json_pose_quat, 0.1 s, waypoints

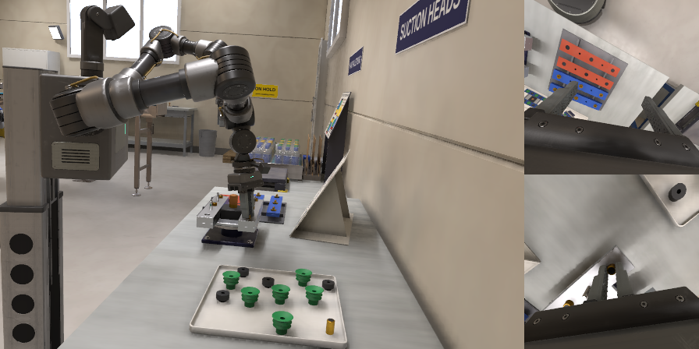R 511 -150 108, 12 -12 -99, -68 -73 0, 14. L 462 433 325, 0 0 -100, 0 100 0, 110. Base. Camera 328 -1397 450, 17 97 -18, 98 -16 7
{"right": {"position": [0.511, -0.150, 0.108], "rotation": [0.032, 0.927, -0.364, 0.079], "gripper": 0.014}, "left": {"position": [0.462, 0.433, 0.325], "rotation": [0.000, 0.000, 1.000, 0.000], "gripper": 0.110}, "base": [0.000, 0.000, 0.000]}

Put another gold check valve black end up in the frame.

{"right": {"position": [0.511, -0.150, 0.106], "rotation": [0.033, 0.927, -0.365, 0.079], "gripper": 0.027}, "left": {"position": [0.463, 0.433, 0.325]}}
